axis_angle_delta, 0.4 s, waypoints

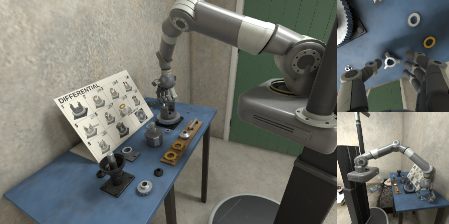R 685 61 38, 0 0 -100, 100 -6 0, 59, tips 0 -42 176, 30 40 178, 0 40 178, -30 41 178. Base. Camera -151 677 520, 71 -52 -47, -62 -78 -7

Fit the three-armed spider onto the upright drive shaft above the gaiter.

position: -0.1 0.0 -1.5; rotation: -0.75 -0.66 0.00 0.7; gripper: 6.0; thumb: 0.0 -0.1 0.0; index: 0.0 0.1 0.0; middle: 0.0 0.0 0.0; ring: 0.0 0.0 0.0
base: 0.0 0.0 0.0
